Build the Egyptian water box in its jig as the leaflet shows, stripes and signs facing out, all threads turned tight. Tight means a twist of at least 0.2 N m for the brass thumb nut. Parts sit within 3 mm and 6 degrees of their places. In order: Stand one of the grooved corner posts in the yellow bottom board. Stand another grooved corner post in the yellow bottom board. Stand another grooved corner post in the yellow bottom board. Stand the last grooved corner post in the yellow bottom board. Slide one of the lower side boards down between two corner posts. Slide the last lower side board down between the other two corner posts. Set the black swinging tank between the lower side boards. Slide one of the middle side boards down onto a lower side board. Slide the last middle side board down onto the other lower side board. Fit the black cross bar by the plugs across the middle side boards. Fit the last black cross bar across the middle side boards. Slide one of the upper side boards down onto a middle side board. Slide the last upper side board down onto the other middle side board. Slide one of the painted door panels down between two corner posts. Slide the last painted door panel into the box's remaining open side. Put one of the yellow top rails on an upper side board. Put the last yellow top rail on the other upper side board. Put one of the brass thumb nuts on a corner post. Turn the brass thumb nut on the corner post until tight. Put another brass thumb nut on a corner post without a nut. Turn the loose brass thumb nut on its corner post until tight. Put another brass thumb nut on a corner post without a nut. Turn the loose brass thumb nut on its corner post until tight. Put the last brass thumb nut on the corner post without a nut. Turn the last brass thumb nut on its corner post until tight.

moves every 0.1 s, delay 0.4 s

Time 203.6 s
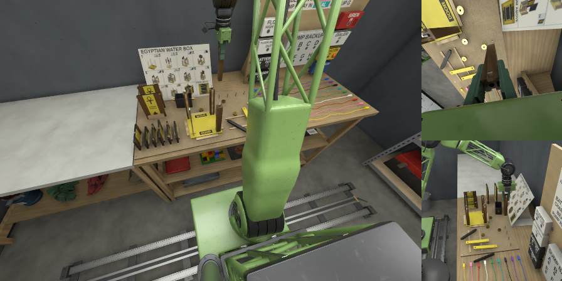C554 R512583444500600500477499597023e527474337

R478491451499499500500
R478493451
R478494451
R478494450
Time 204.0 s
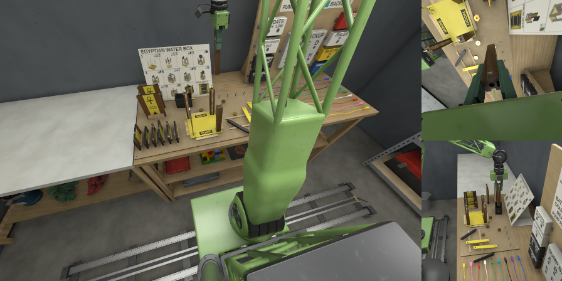C554 R504570428500600501477499597023e527467319

R478494450
R477493451
R477493451
R478494450
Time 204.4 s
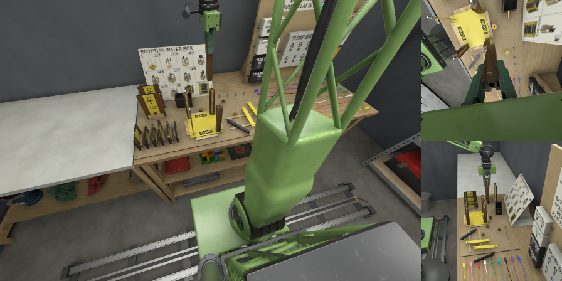C554 R494567407500600500476500597023e528463301

R478495451
R479499455
R481506460
R488512475
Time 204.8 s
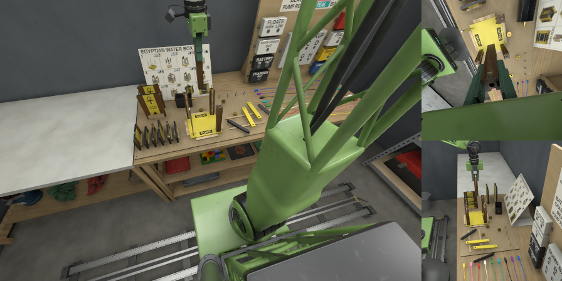C554 R485565385500600500476500597023e531461285

R495515490
R499512498
hold
hold
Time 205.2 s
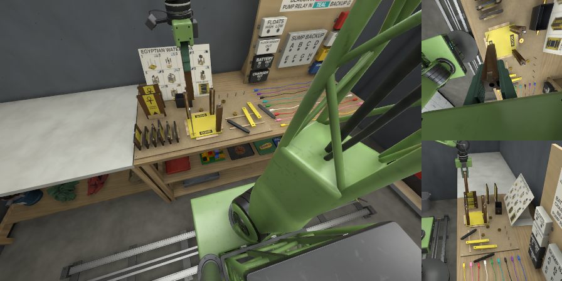C554 R476566367500600501476500597023e535460276

hold
hold
hold
hold
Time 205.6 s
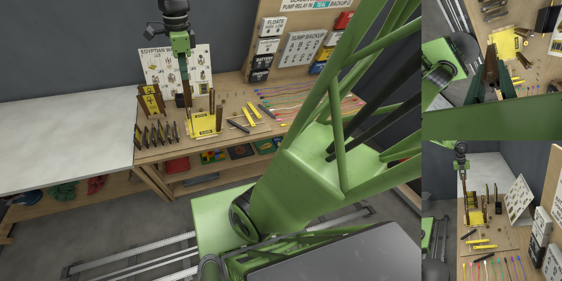C554 R476569365500600500476500597023e534460277

R499504501
R499509502
R499510502
R499509500
R500508500
R500507500
R500504500
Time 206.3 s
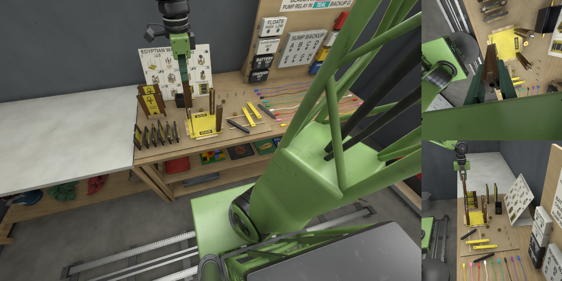C554 R475572366500600500476500597023e533461278

hold
hold
R500500500
hold
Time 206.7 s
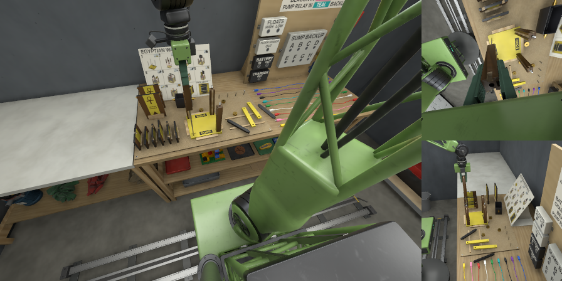C554 R475575366500600500476500597023e532461279

hold
R500507500
R500516500
R500528501
R500534500
R500539500
R500540500
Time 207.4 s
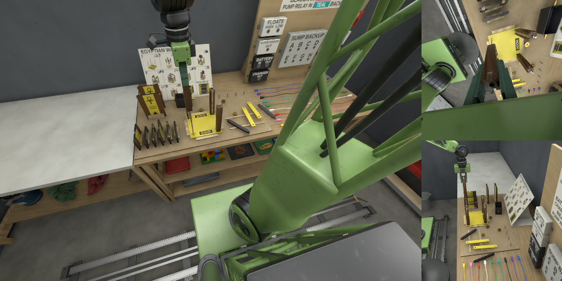C554 R475577366500600500476500597023e531461281

R500540500
R500540500
R500540500
R500538500
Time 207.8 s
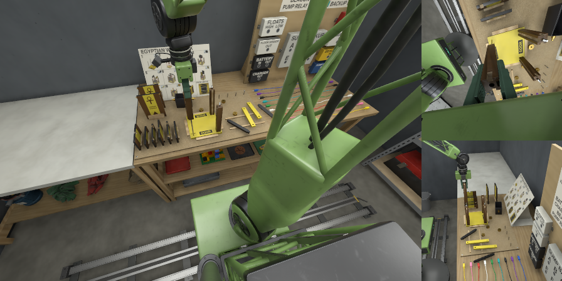C554 R475593366500600500476500597023e526462289

R500531500
R500523500
R500516500
R500511500
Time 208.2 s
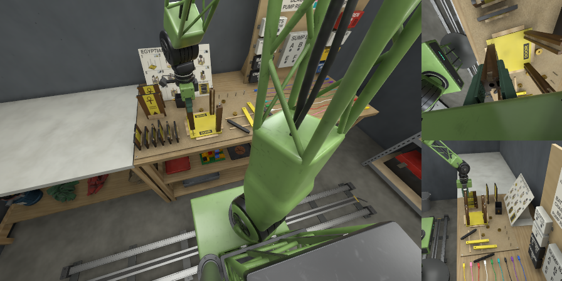C554 R475610366500600500476500597023e518464301

R500505500
hold
hold
hold
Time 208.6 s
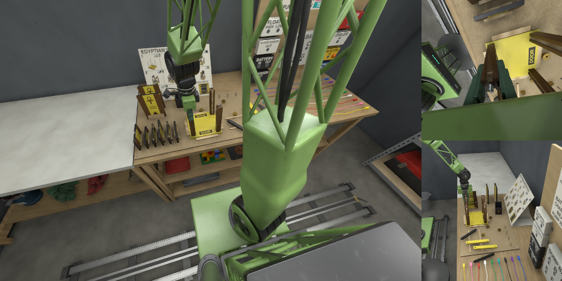C554 R475620366500600500476500597023e514466307

hold
R500501500500500500513
hold
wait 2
R500496500
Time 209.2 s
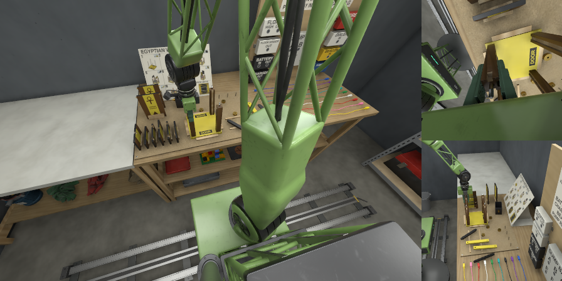C554 R475620366500600500476500597023e514466307

R500490500
R500480499
R500470500
R500463500
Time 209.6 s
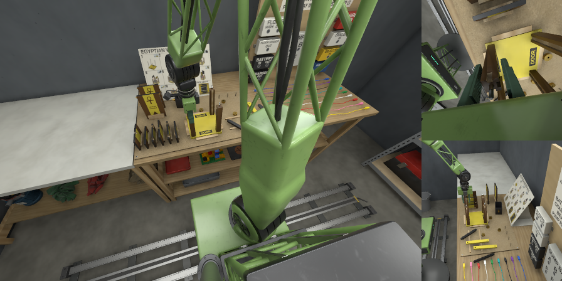C554 R475621366500600500476500597037e514466307

R500461500
R500467500
R500477500
R500487500
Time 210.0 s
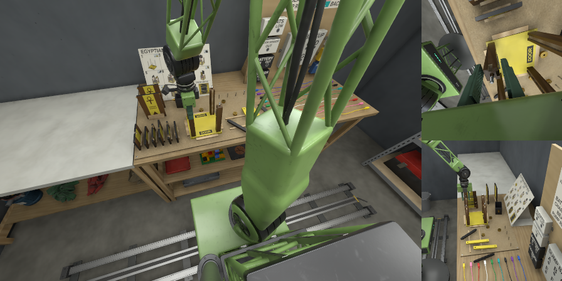C554 R475610366500600500476500597037e520463298

hold
hold
hold
hold
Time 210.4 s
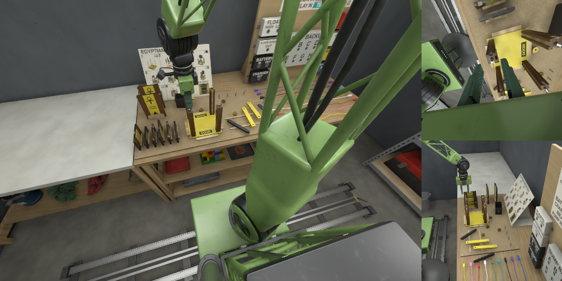C554 R475598366500600500476500597037e525462290

B500500504
B500500516
B500500532
B500500548
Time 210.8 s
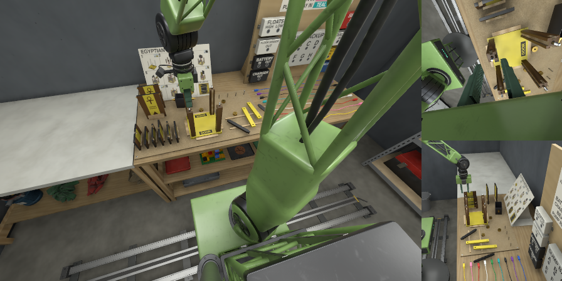C554 R475597366500600500476500597037e525462290

B500500559
B500500566
B500500569
B500500566
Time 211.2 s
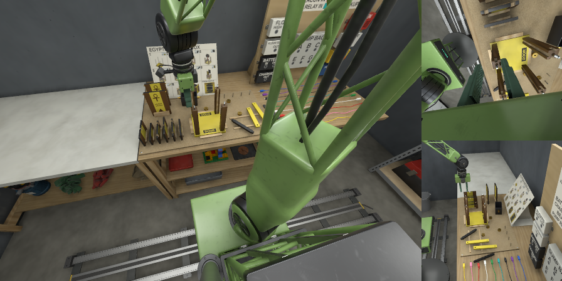C554 R475597366500600500476500597037e525462290

B500500558
B500500547
B500500532
B500500515
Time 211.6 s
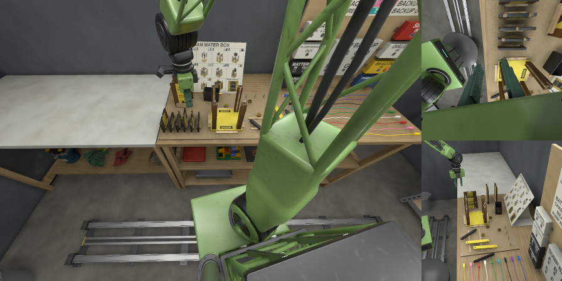C554 R475597366500600500476500597037e525462290

hold
hold
hold
hold
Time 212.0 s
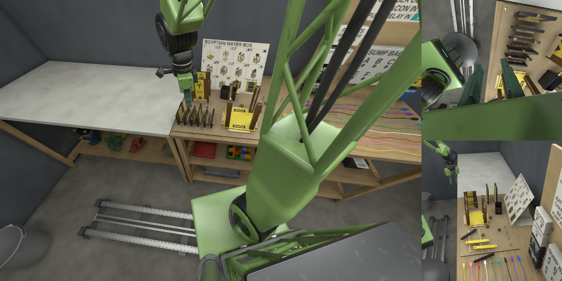C554 R475597366500600500476500597037e525462290

R497503505500495500488
R494508512500490500500
R489515523500482500500
R485519530500475500500
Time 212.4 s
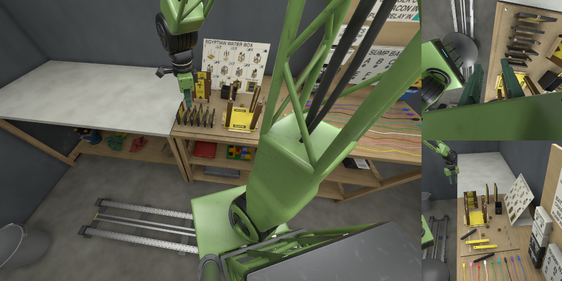C554 R475597366500600500476500597037e525462290

R483522535500471500500
R482522536500470500500
R482523537501469500500
R482523537501469500500
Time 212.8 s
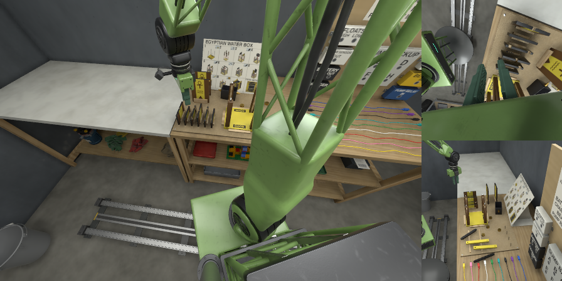C554 R471603375500600500452500588025e518464301

R481523537501469501500
R481524536500470501500
R483527533500472500500
R486529528501476500500
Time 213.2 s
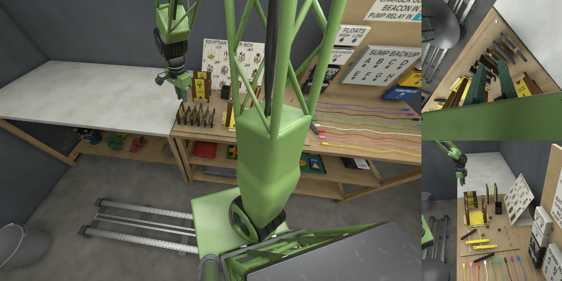C554 R463612391500600500418501557025e508470319

R492526517501486500500
R497520506501495500500
R500510501
R500503500
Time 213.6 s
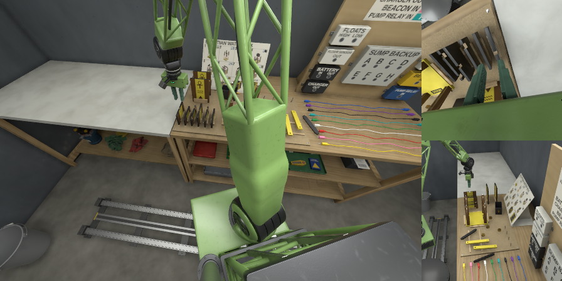C554 R456624405500600499402500519025e498478336

R500500500500500501500
hold
hold
hold
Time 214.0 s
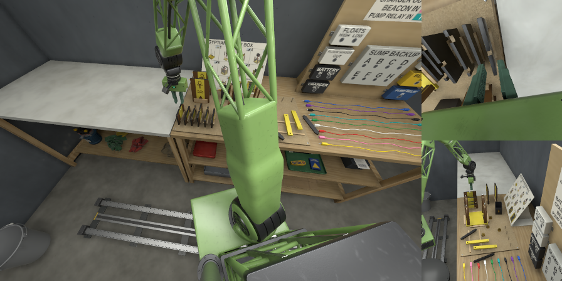C554 R455629407500600500401500514025e495480340

R500505499
R500512499
R500519500
R500522500
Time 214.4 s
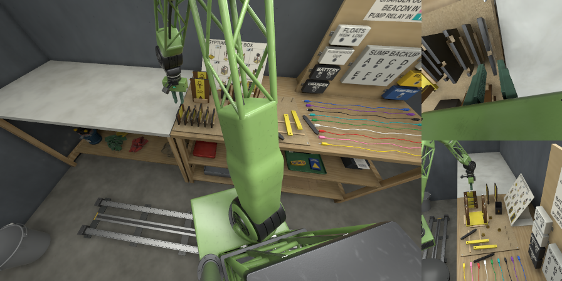C554 R455629406500600500401500514025e496480340

R500519499
R500513499
R500506500
hold
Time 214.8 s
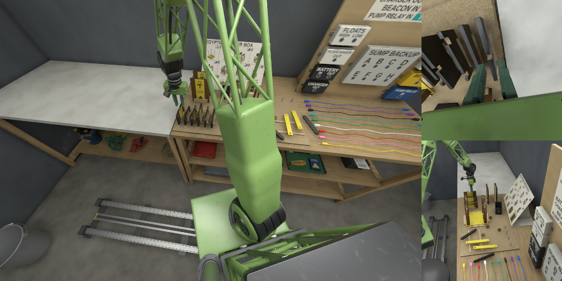C554 R455637406500600500401500514025e493483345

hold
R500500500500500500476
hold
hold
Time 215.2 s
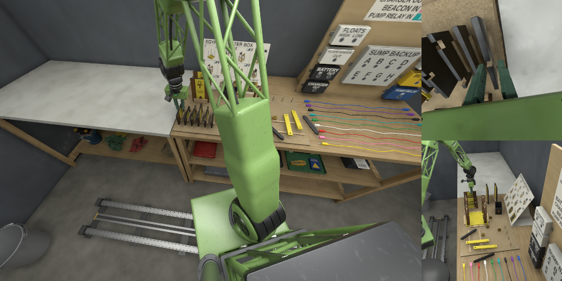C554 R455640406500600500401500514025e492485347

hold
hold
hold
hold
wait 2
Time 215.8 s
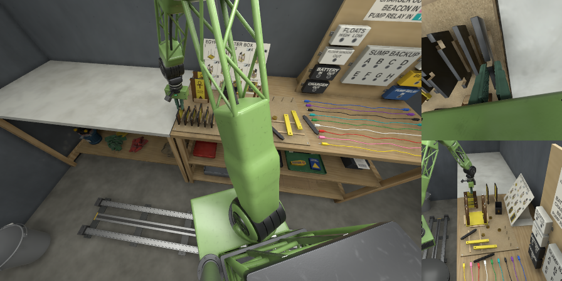C554 R455640406500600500401500514009e492485347

hold
R500491500
R500481500
R503466499500503500500
R506458499500508500500
